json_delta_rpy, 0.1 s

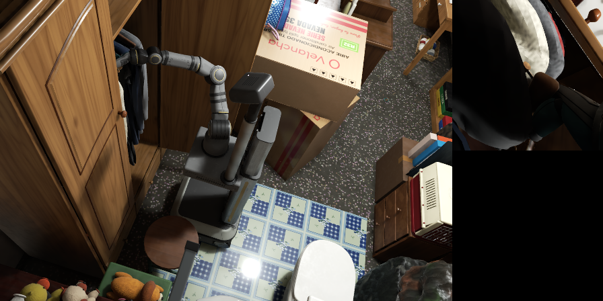R 619 32 1393, 99 -9 6, 9 100 -4, 32, tips 13 16 104, 17 62 104, 3 60 105. Camera -18 1048 2543, 1 -55 -84, -95 -26 16

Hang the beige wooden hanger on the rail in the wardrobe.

{"arm": {"position": {"x": -6.2, "y": 0.0, "z": 1.0}, "grip": 0.47, "thumb": {"thumb_x": -0.1, "thumb_y": 0.0, "thumb_z": 1.0}}}
